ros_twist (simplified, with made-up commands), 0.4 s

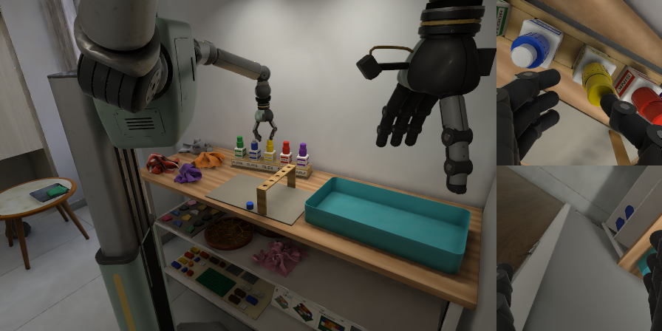R 516 -383 510, 0 0 -100, 0 100 0, 126, tips 0 -75 145, 23 74 147, 0 74 147, -23 74 147. L 353 680 185, 2 -1 -100, 100 -7 2, 40, tips 0 30 146, 23 -26 146, 0 -28 146, -23 -27 146. Base. Camera 288 -753 670, -2 91 -41, 100 0 -5

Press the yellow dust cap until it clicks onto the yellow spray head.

right_twist: {linear: {x: -0.001, y: 0.002, z: 0.001}, angular: {x: 0.00, y: 0.00, z: 0.00}}
right_gripper: {position: 0.126}
right_thumb: {thumb_x: 0.000, thumb_y: 0.000, thumb_z: 0.000}
right_index: {index_x: 0.000, index_y: 0.000, index_z: 0.000}
right_middle: {middle_x: 0.000, middle_y: 0.000, middle_z: 0.000}
right_ring: {ring_x: 0.000, ring_y: 0.000, ring_z: 0.000}
left_twist: {linear: {x: 0.058, y: -0.002, z: 0.009}, angular: {x: 0.00, y: 0.00, z: 0.00}}
left_gripper: {position: 0.039}
left_thumb: {thumb_x: 0.000, thumb_y: -0.003, thumb_z: -0.002}
left_index: {index_x: 0.000, index_y: 0.000, index_z: 0.000}
left_middle: {middle_x: 0.000, middle_y: 0.000, middle_z: 0.000}
left_ring: {ring_x: 0.000, ring_y: 0.000, ring_z: 0.000}
cmd_vel: {linear: {x: 0.000, y: 0.000}, angular: {z: 0.000}}
